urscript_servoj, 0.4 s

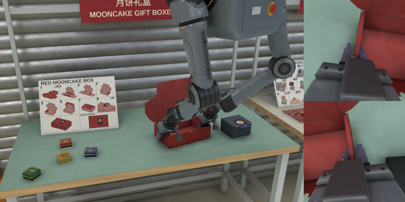R joints -18 13 -41 80 38 -33 26, 292 -182 28, 51 -18 -84, -23 -97 7, 24. L joints -16 -5 -25 73 19 -25 -9, 352 62 28, 55 -7 -83, -25 -97 -8, 23. Torso joints 679. Base. Camera -644 973 775, 70 -60 -37, -65 -76 -1
servoj([-0.3174, 0.2259, -0.7192, 1.3895, 0.6715, -0.5846, 0.4556]) # right
rq_move(189) # right
servoj([-0.2788, -0.0807, -0.4399, 1.2659, 0.3383, -0.4297, -0.1604]) # left
rq_move(191) # left
set_torso([0.679])
set_base([0.000, 0.000, 0.0000])

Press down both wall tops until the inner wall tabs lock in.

servoj([-0.3517, 0.2508, -0.7429, 1.4737, 0.7495, -0.5459, 0.4193]) # right
rq_move(145) # right
servoj([-0.3295, -0.0705, -0.4487, 1.3719, 0.3382, -0.4317, -0.1575]) # left
rq_move(83) # left
set_base([0.000, 0.000, -0.0004])
